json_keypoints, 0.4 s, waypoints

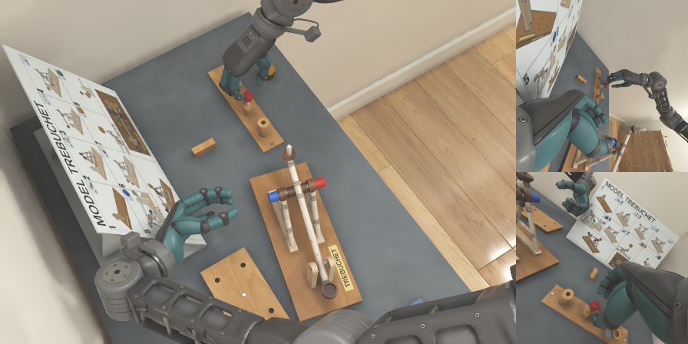R 604 -118 93, 0 0 -100, 61 79 0, 35, tips 15 22 124, 24 71 125, 7 72 125, -10 40 66. L 525 165 164, -77 -64 -1, -56 66 50, 30, tips 15 -24 124, 24 -69 125, 7 -70 125, -10 -40 66. Base. Camera 288 535 1108, 20 -42 -89, -93 -36 -4
{"right": {"points": [604.2, -118.3, 213.5, 587.4, -139.4, 93.4, 620.9, -96.2, 93.5], "thumb": [14.9, 21.9, 124.4], "index": [23.7, 71.4, 125.2], "middle": [6.6, 71.6, 125.2], "ring": [-10.0, 40.1, 65.7]}, "left": {"points": [617.3, 241.9, 164.5, 510.9, 181.9, 176.2, 538.9, 148.5, 151.1], "thumb": [15.5, -24.1, 123.9], "index": [24.1, -69.2, 125.2], "middle": [6.8, -69.6, 125.3], "ring": [-10.0, -40.3, 66.0]}, "base": [0.0, 0.0, 0.000]}

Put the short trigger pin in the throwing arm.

{"right": {"points": [604.6, -116.8, 210.3, 588.3, -138.3, 90.3, 621.3, -95.7, 90.3], "thumb": [14.9, 23.5, 124.4], "index": [24.1, 71.5, 125.3], "middle": [6.6, 71.5, 125.2], "ring": [-10.0, 40.7, 65.1]}, "left": {"points": [617.3, 242.0, 164.5, 510.9, 182.1, 176.2, 539.1, 148.5, 151.0], "thumb": [15.5, -24.2, 123.9], "index": [23.3, -69.9, 124.8], "middle": [6.8, -70.3, 125.1], "ring": [-10.0, -40.1, 65.8]}, "base": [0.1, -0.1, 0.000]}
